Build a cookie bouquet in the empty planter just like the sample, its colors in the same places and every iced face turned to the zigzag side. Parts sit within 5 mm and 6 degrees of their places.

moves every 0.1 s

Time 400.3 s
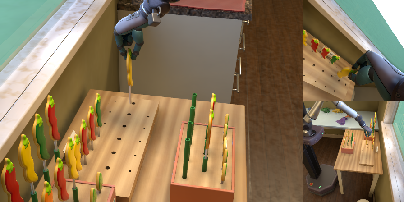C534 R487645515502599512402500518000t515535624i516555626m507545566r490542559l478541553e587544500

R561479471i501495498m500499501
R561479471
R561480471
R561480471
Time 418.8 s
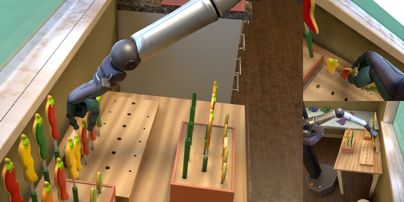C534 R457679478498599488402501519009t515530624i515564626m506543574r490540566l479539559e562585497

Rt500505500i500494500
Rt500505500i500494500
Rt500505500i500494500
Rt500505500i501494500
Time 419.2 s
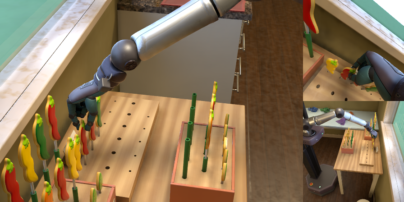C534 R457679478498599488402501519000t515536625i516558626m506543574r490540566l479539559e562585497

Rt500505500i501494500
Rt501503499i501496499
Rt501507497i501492496m500500497r500500498l500500498
Rt501508497i501491496r500500497
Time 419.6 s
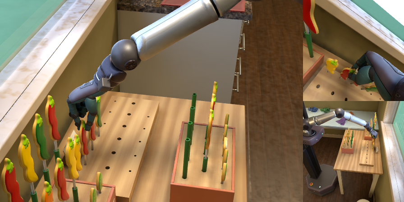C534 R457679478498599488402501519000t515536625i516555626m506544573r490540565l478539558e562585497

Rt501513496i502490496m500500497l501500497
Rt501512497m500500497r500500497
Rm500500497r500500497l501501498
Rt501510498i501488497m500500497l500500498
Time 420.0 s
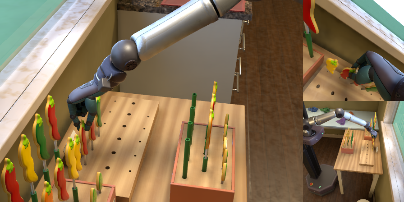C534 R457679478498599488402501519000t515538625i517556626m506544569r490540561l479540555e562585497

Rm500500497r500500497l500500498
hold
Rm500500497r500501498l500501498
R501495500t502510497i502490497
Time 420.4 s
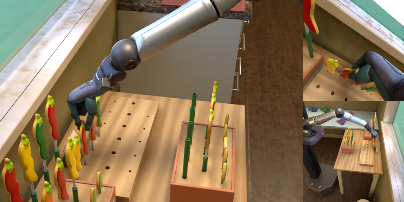C534 R457679478498599488402501519000t514536625i516555626m506544565r491541558l479540553e562585497

R501486500i502491497m500501498r499501499
R502472500t502509497i501492497m500501500r499501499
R503458501r499501500
R506447499m500500501
